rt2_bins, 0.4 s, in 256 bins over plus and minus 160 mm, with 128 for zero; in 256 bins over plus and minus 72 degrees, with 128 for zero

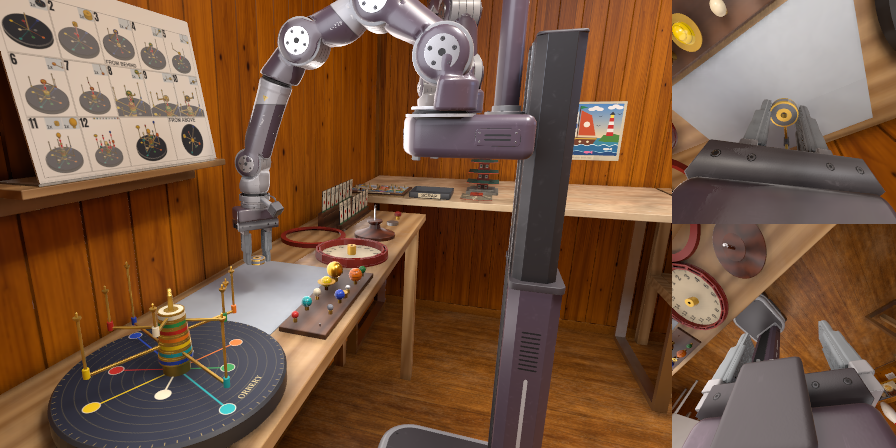R 177 -447 297, 0 0 -100, -47 -88 0, 94. L 466 209 106, 1 0 -100, 63 77 1, 36. Base. Camera -37 1040 426, 33 -91 -24, -94 -34 0

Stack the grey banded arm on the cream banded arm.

0 128 128 128 128 128 128 0 117 198 151 128 129 110 184 128 128 128
